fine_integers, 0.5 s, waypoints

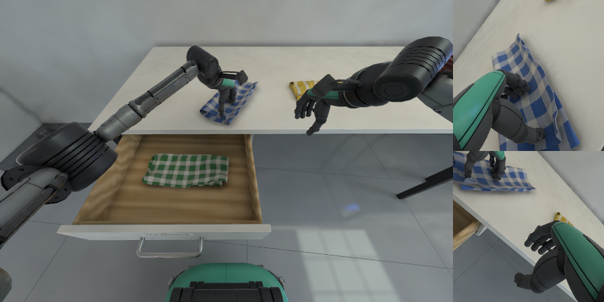R 532 -221 866, 5 0 -100, 99 14 5, 50, tips 15 14 124, 21 79 125, 4 79 125, -13 79 122, -28 82 109. L 701 -2 796, 0 0 -100, -89 45 0, 70, tips 15 -4 124, 21 -89 126, 4 -90 125, -12 -90 122, -28 -91 108. Base. Head 0 35. Camera 209 0 1151, 61 0 -79, 0 -100 0
53232,-22093,86607,20343,23430,529,4970,1487,1427,12422,2138,7881,12494,403,7915,12505,-1260,7945,12190,-2757,8171,10942,70126,-235,79625,16447,-26752,16,7024,1496,-440,12448,2066,-8938,12565,373,-8988,12504,-1221,-8957,12174,-2773,-9137,10835,0,0,0,-14,6179

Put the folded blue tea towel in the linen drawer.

53281,-22081,86577,20344,23432,517,4982,1496,1405,12422,2135,7892,12493,406,7920,12501,-1257,7963,12192,-2763,8186,10940,70099,2686,79354,14117,-28010,-91,6997,1396,-440,12348,2071,-8940,12468,309,-8947,12526,-1199,-8885,12165,-2761,-9150,10818,0,2,-3,-14,6181
